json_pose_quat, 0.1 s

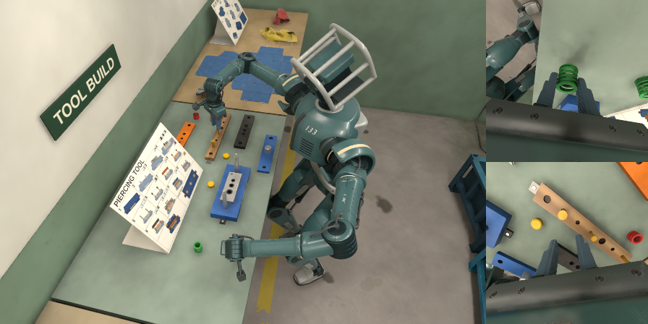R 398 -297 140, 1 0 -100, 34 -94 0, 29. L 461 281 52, -18 -43 -88, 93 -38 -1, 31. Base. Camera 599 821 1122, -19 -65 -74, -96 29 -2
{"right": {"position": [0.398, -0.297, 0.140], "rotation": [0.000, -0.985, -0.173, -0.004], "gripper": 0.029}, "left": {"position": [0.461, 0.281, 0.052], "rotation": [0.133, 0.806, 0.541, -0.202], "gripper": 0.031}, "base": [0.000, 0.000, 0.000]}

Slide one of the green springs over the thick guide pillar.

{"right": {"position": [0.398, -0.298, 0.140]}, "left": {"position": [0.456, 0.263, 0.089], "gripper": 0.000}}
